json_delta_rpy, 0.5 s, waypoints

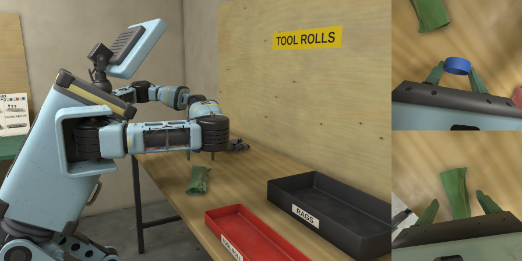R 504 0 84, 11 22 -97, 89 -45 0, 89. L 557 171 78, -8 -5 -100, -55 83 0, 57. Base. Camera 11 -1136 501, 37 90 -24, 92 -39 -2

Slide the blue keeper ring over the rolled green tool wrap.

{"right": {"position": {"x": 10.9, "y": 25.8, "z": -12.0}, "rotation": {"roll": 1.2, "pitch": -0.4, "yaw": -0.1}, "grip": 0.84}, "left": {"position": {"x": 4.2, "y": -10.5, "z": -4.0}, "rotation": {"roll": -8.0, "pitch": 11.4, "yaw": 9.9}, "grip": 0.47}, "base": {"forward": -0.1, "left": 0.2, "turn_left": 0.0}}
